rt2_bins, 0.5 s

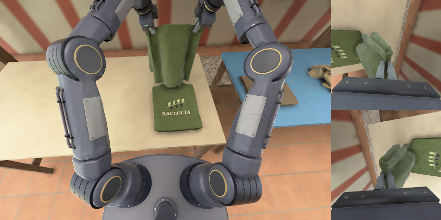R 699 -137 397, 41 24 -88, -90 -7 -44, 7. L 683 63 398, 45 -18 -88, 90 7 44, 8. Base. Camera 42 0 732, 52 0 -86, 1 -100 0

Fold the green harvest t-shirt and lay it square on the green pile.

0 142 128 114 118 114 123 244 142 129 115 140 116 134 243 128 128 128
